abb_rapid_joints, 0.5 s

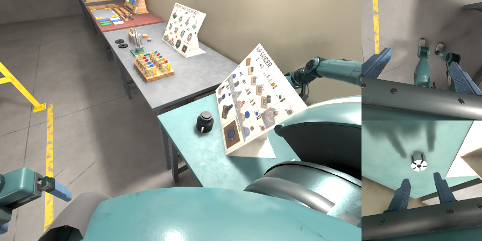R joints 74 89 -102 55 120 -41 153, 378 -753 73, 45 -15 -88, 32 95 1, 44. L joints 102 58 -106 135 -90 81 -104, 318 200 154, -1 0 -100, 0 -100 0, 110. Torso joints 461. Base. Head -30 48. Camera 98 -40 527, 58 -33 -74, -50 -87 0
T_ROB_R: MoveAbsJ [73.9,89.1,-101.5,55.2,120.4,-41.2,153.2], vmax, fine, tool0;
T_ROB_R: g_MoveTo 44.4;
T_ROB_L: MoveAbsJ [101.8,58.3,-106.3,134.8,-89.6,81.4,-104.3], vmax, fine, tool0;
T_ROB_L: g_MoveTo 110.0;
Set_torso [461.1];
Set_base [0.0,0.0,0.0];
Set_head [-30.0,48.0];

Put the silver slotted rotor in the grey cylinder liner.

T_ROB_R: MoveAbsJ [72.2,85.9,-102.3,51.3,123.0,-39.4,152.4], vmax, fine, tool0;
T_ROB_R: g_MoveTo 52.4;
Set_base [-0.1,0.0,0.0];
